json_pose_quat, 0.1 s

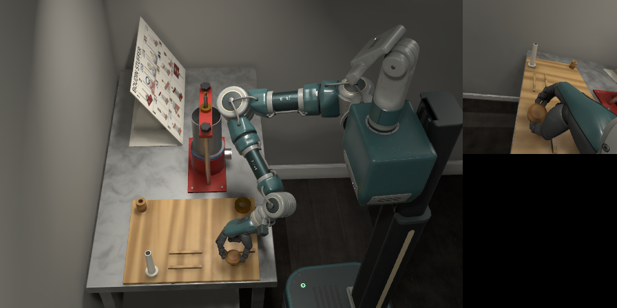R 426 74 69, 15 35 -92, 91 -41 -1, 38, tips 15 20 125, 24 72 125, 6 73 125, -10 40 60, -21 40 54. Base. Camera 518 886 1428, -7 -66 -75, -99 11 0
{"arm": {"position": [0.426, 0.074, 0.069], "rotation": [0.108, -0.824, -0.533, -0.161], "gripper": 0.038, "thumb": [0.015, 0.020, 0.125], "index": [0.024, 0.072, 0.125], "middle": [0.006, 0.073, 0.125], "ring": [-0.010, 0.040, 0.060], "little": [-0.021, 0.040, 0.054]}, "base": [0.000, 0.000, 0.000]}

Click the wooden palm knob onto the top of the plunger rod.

{"arm": {"position": [0.431, 0.053, 0.112], "rotation": [0.106, -0.833, -0.518, -0.163], "gripper": 0.023, "thumb": [0.018, 0.056, 0.112], "index": [0.022, 0.054, 0.120], "middle": [0.006, 0.054, 0.118], "ring": [-0.010, 0.041, 0.057], "little": [-0.021, 0.041, 0.052]}}
